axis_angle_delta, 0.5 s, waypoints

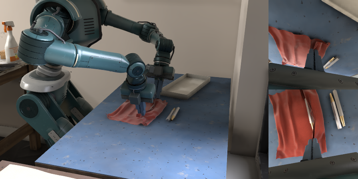R 378 -289 37, 9 41 -91, 98 -21 0, 2. L 417 -112 37, -9 -43 -90, 98 -19 -1, 2. Base. Camera 502 -1342 475, -13 94 -32, 99 15 1

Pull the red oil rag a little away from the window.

right position: -2.1 0.4 -1.4; rotation: 0.21 -0.98 0.02 0.5; gripper: 0.0
left position: -2.0 0.5 -1.4; rotation: -0.58 0.73 -0.37 0.1; gripper: 0.0
base: 0.0 0.0 0.0
